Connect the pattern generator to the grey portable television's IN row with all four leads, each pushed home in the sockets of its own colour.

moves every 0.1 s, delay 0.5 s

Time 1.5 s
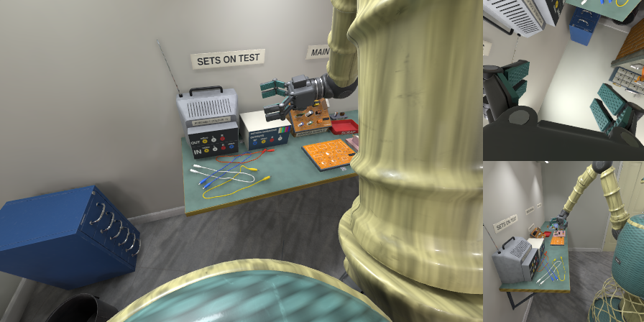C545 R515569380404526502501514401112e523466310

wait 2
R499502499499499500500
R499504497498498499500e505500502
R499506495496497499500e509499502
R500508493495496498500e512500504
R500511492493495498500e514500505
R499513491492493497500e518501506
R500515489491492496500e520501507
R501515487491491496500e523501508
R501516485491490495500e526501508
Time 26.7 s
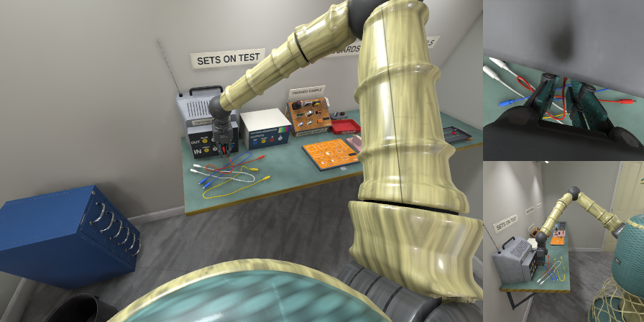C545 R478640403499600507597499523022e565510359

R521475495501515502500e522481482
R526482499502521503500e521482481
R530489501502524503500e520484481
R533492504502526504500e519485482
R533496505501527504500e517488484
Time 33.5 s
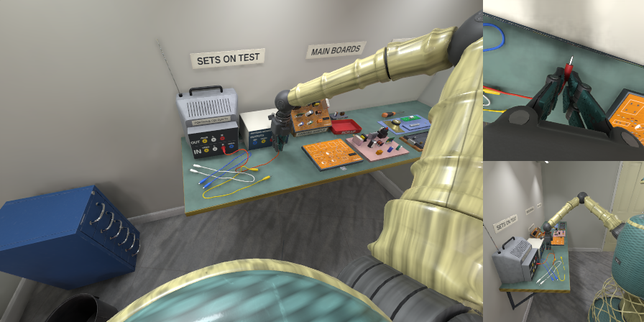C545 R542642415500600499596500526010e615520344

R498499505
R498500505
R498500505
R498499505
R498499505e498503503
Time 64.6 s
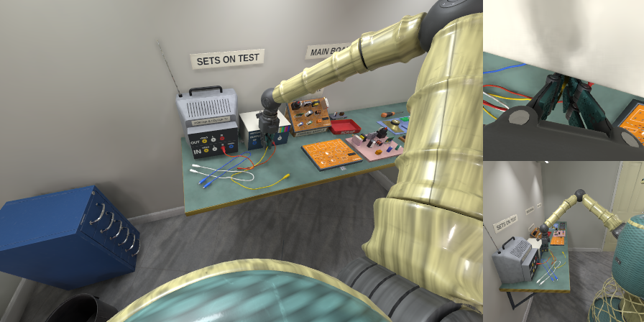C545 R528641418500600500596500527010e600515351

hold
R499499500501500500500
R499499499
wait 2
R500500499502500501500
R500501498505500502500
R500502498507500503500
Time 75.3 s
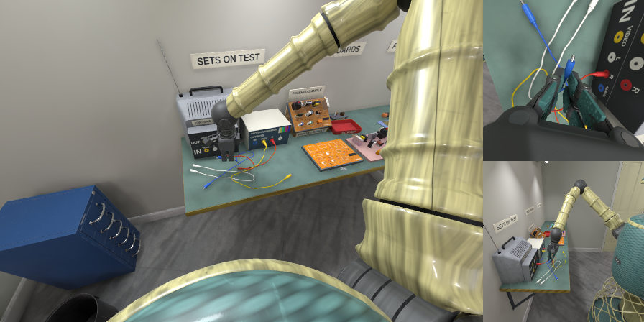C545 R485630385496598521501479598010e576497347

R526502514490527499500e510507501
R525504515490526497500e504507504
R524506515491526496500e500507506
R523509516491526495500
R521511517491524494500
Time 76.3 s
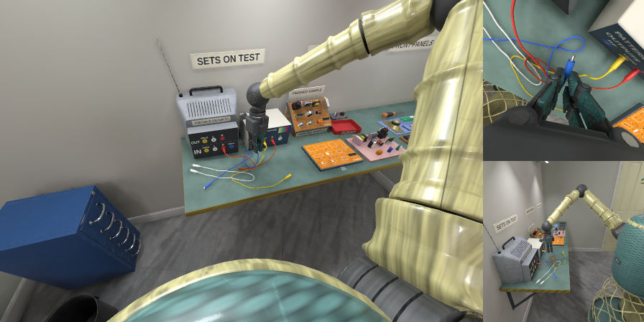C545 R515631400502600491586503550010e594505346

hold
hold
hold
hold
hold
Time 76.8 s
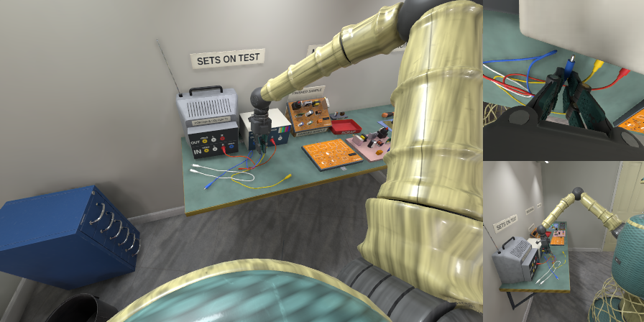C545 R521641407505598481596500527010e588511353

R497499501
R495499502
R494499502
R496499503
R498499504
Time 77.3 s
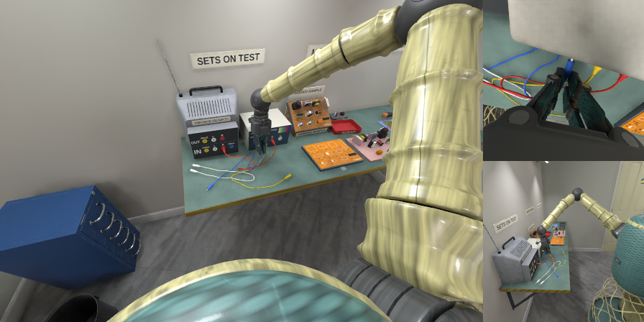C545 R521641408505598481596500527010e588512354

R498499505
R498499505
R498499505
R498500505
R498500505
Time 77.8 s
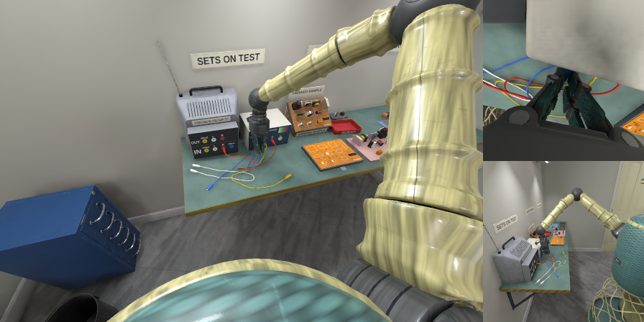C545 R519641409505598481596500527010e586512354

R498500505
R498499505
R498499506
R497500508
R497500509
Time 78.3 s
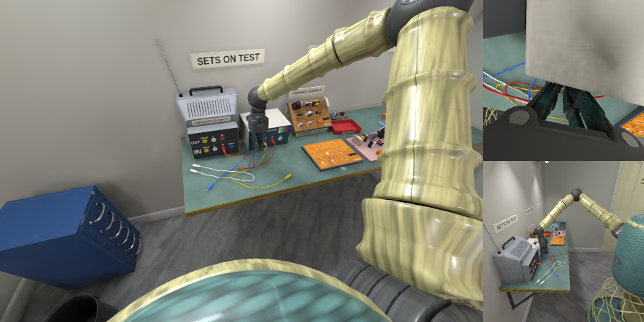C545 R518641412505598481596500527010e585513356

R497500510
R497500509
R497500511
R499501501500500500500
R500500501501500501500
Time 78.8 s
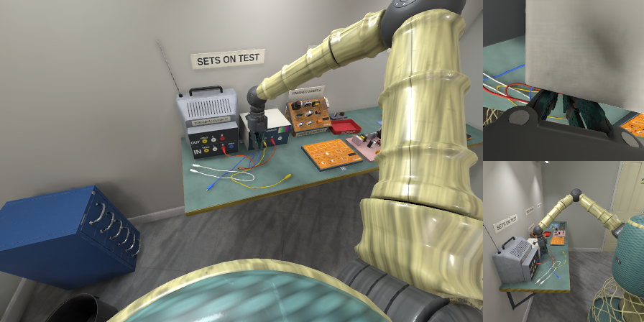C545 R517641414506598480596500527010e583514357

hold
R499500502501500500500
hold
hold
R501499501501500501500
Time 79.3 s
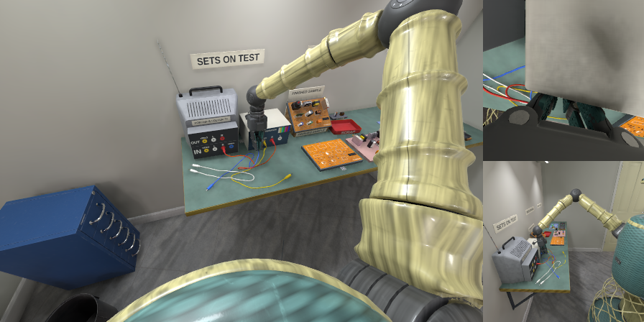C545 R517641414506598480596500526010e583514357

R500499500
hold
hold
R501499499501500500511
hold
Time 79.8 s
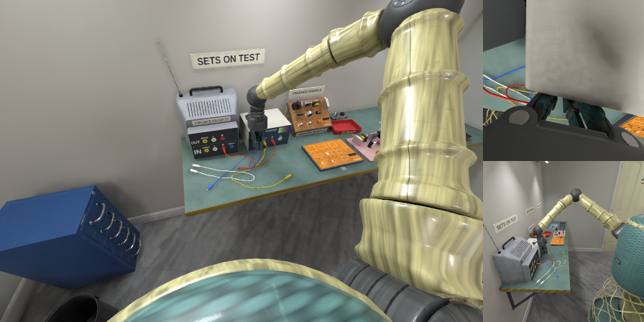C545 R517641414506598481596500526010e583513357

R500499499500500500500
hold
R498496499
R498487497501499500500
R493478493503497501523
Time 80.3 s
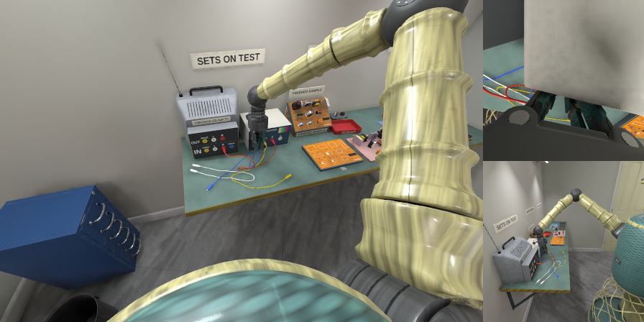C545 R518641414505598481596500526022e584513356

R486474487505495503500e508483486
R476478481509491505500e507481484
R467486476513487506500e500479484
R461493473515484506500e490478486
R458497472515483505500e481477488
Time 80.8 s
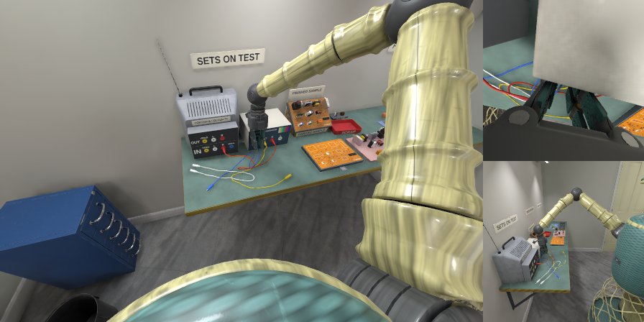C545 R517637413505598482596500528021e584511355

R457499473514482504500e473478490
R456501475513480503500e466480492
R454502479509479501500e463487498
R452502484504478498500e464498507
R451503491500479495500e468512516
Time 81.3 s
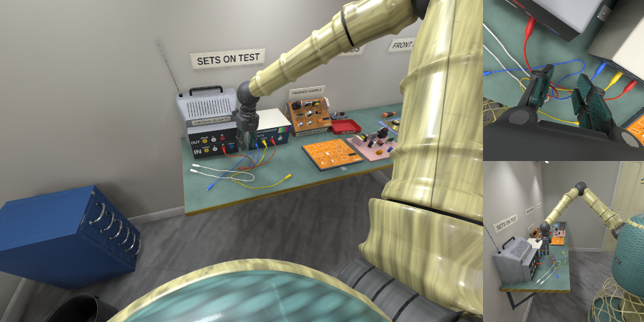C545 R501629402497600504587500548044e584500347

R451505497496480494500
R451507501492481494500
R452509502491482494500
R459515502492485496500e471534526
R470522502494489497500e477532522
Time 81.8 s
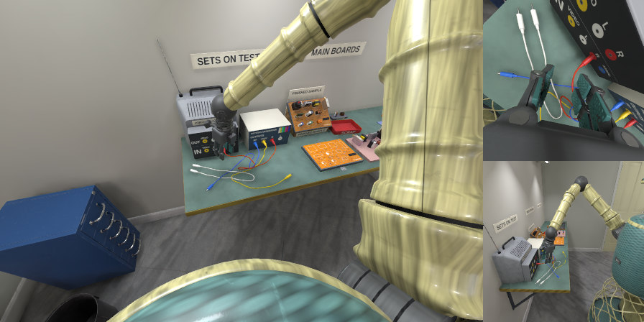C545 R476630391492598518563491577044e565492345

R483524502496493499500
R492521500498496500500
R498513500
hold
hold
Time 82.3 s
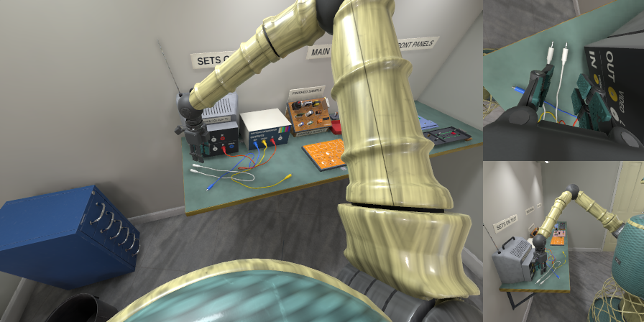C545 R452636391499600503534497594044e548507359

hold
hold
hold
R500500500
hold
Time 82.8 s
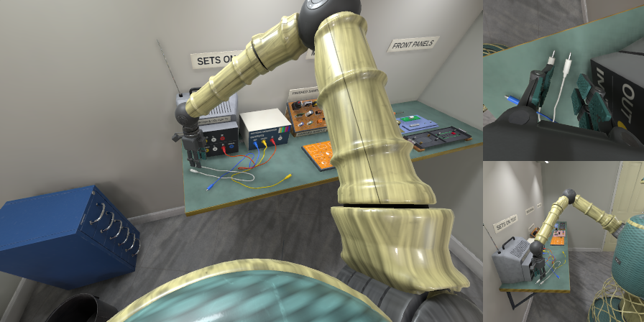C545 R448643392500600500529500596044e542515363

R500500500
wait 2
R499506501500497500480
R498512502500494499500
R498516501500495499500
R499516500
R499514499500499500500
R499511500
R500506500
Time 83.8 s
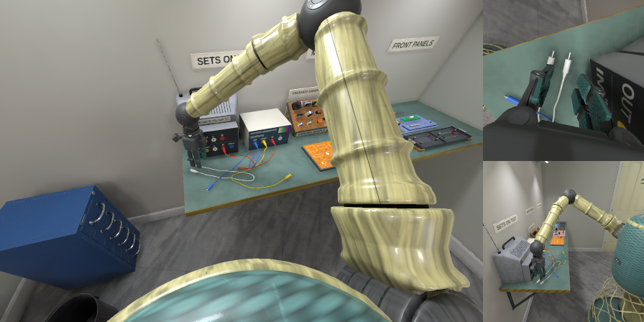C545 R448644392499600500527500596041e542516364

hold
R501502500500500500476
hold
hold
hold
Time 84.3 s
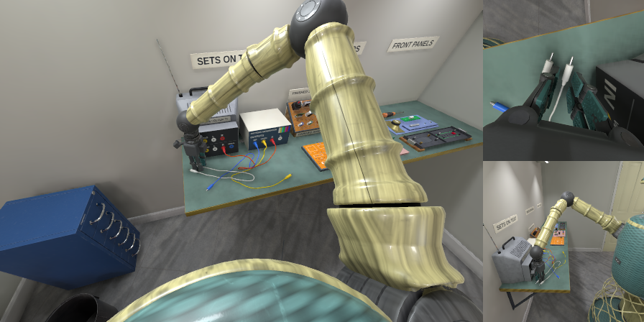C545 R448652392500600500523500597024e539520366

hold
hold
hold
hold
R502491500500501500500e506497499
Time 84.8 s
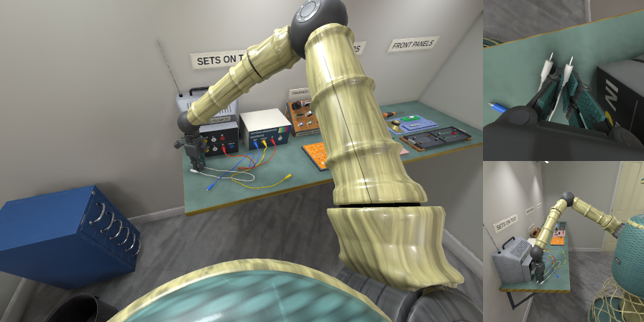C545 R448652392500600500522500597010e539520366

R506480500502502500500e513487494
R518472498505504502500
R531471497507507504500
R543477496509510505500
R550484497511511506500e534461472
R553489498512512506500e532463470
R554490499511513507500e526465468
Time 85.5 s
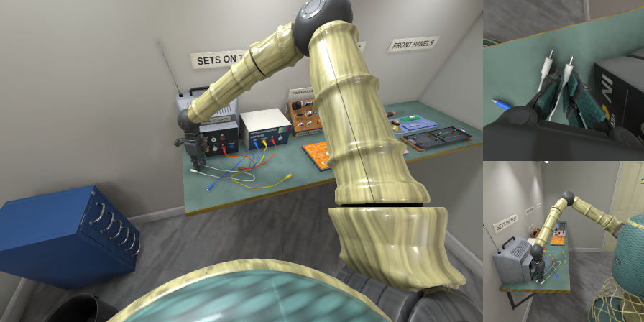C545 R449648392500600501524499597010e542518364

R554492503509514507500e524470470
R553492507507515506500e527478475
R553492512505517505500e533488481
R552493516502518504500e538496485
R552493517497519503500e542502488
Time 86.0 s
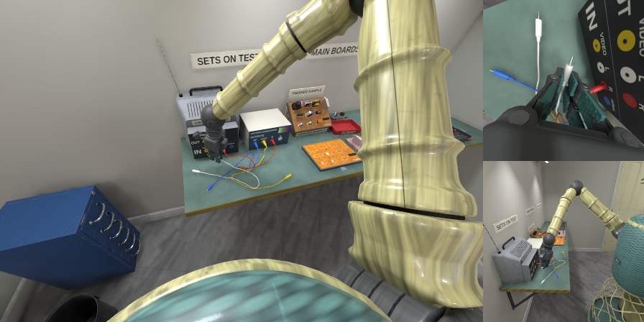C545 R472638391491597521542485590010e559498351

R552493517494519502500e544506489
R553494516491518501500e547512492
R553497516489517500500e548518494
R552500517488516499500e545523497
R551502517488515499500e539525498
